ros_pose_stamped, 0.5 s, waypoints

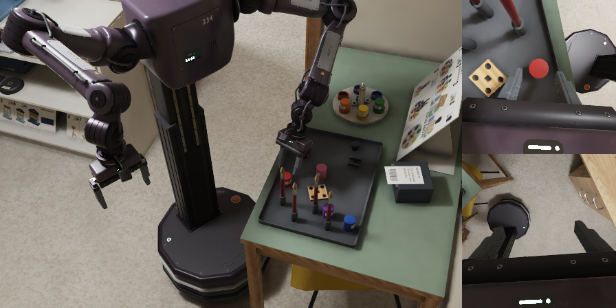R 424 -420 429, 0 0 -100, 0 -100 0, 110. L 379 136 85, 9 -33 -94, -97 -24 -1, 52. Base. Camera 1310 -626 1447, -59 35 -73, 57 82 -8
right_pose: {position: {x: 0.4244, y: -0.4201, z: 0.4290}, orientation: {x: -1.000, y: 0.000, z: 0.001, w: 0.000}}
right_gripper: {position: 0.1100}
left_pose: {position: {x: 0.3790, y: 0.1357, z: 0.0847}, orientation: {x: 0.774, y: -0.608, z: 0.140, w: 0.105}}
left_gripper: {position: 0.0516}
base: {forward: 0.0000, left: 0.0000, turn_left: 0.000}

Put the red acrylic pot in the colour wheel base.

right_pose: {position: {x: 0.4248, y: -0.4202, z: 0.4288}, orientation: {x: -1.000, y: 0.000, z: 0.000, w: 0.000}}
left_pose: {position: {x: 0.3821, y: 0.1230, z: 0.0427}, orientation: {x: 0.778, y: -0.605, z: 0.135, w: 0.107}}
